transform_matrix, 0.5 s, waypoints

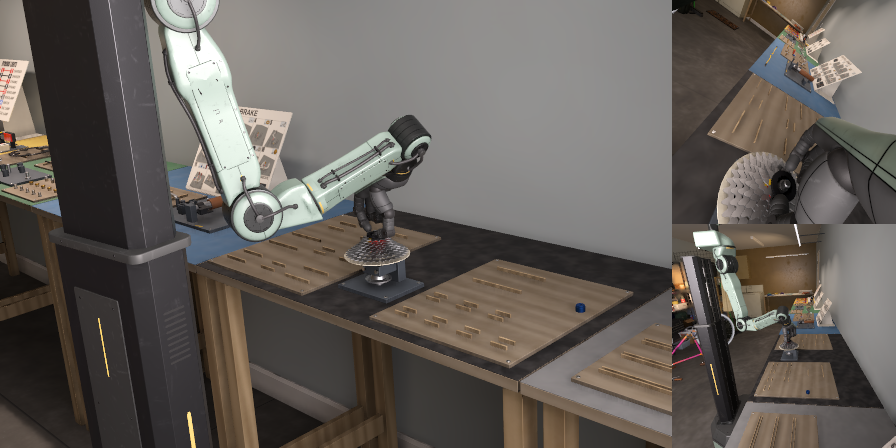R 463 -78 115, 0 0 -100, 34 94 0, 21, tips 22 28 129, 22 84 130, 8 52 89, -13 48 80. Base. Camera -893 -1220 691, 70 65 -29, 66 -75 -8
matrix: -0.940 0.342 0.004 0.463 0.342 0.940 0.002 -0.078 -0.003 0.003 -1.000 0.115; gripper: 0.021; thumb: 0.022 0.028 0.129; index: 0.022 0.084 0.130; middle: 0.008 0.052 0.089; ring: -0.013 0.048 0.080
base: 0.000 0.000 0.000

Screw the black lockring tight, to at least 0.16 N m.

matrix: -0.939 0.344 0.001 0.464 0.344 0.939 0.002 -0.078 0.000 0.002 -1.000 0.115; gripper: 0.003; thumb: 0.022 0.033 0.128; index: 0.023 0.078 0.129; middle: 0.008 0.053 0.089; ring: -0.013 0.048 0.079
